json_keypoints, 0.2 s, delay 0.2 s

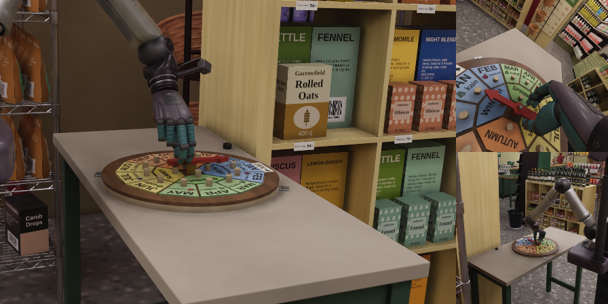R 497 18 63, 6 -2 -100, -5 -100 2, 30, tips 14 20 125, 24 65 126, 6 66 125, -10 43 56, -22 41 52. Base. Camera 14 -1238 437, 41 87 -26, 91 -41 5
{"arm": {"points": [489.4, 20.8, 183.0, 498.0, 43.2, 62.8, 495.3, -6.9, 63.7], "thumb": [14.5, 19.9, 125.1], "index": [23.9, 64.7, 126.0], "middle": [6.3, 65.6, 125.2], "ring": [-9.9, 42.8, 56.5], "little": [-21.6, 41.2, 51.5]}, "base": [0.0, 0.0, 0.000]}

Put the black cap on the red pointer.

{"arm": {"points": [534.1, 70.3, 207.7, 540.9, 102.5, 87.5, 544.8, 35.2, 88.6], "thumb": [15.5, 14.9, 124.1], "index": [23.9, 77.5, 125.5], "middle": [6.2, 78.2, 125.0], "ring": [-9.8, 40.8, 62.5], "little": [-21.5, 39.4, 56.2]}}
